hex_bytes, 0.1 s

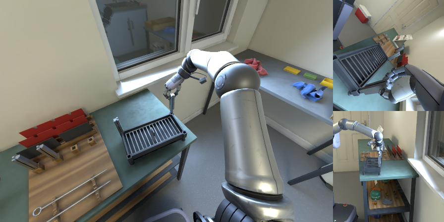R 26 431 480, -7 99 7, -88 -3 -47, 15, tips 12 25 104, 20 53 105, 6 52 105, -8 36 47. Base. Head -18 48. Camera 623, 0 74 67, 100 0 0

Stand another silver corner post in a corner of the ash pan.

7FF800816800800800FED800800800800800800800800800800800800800800800800800
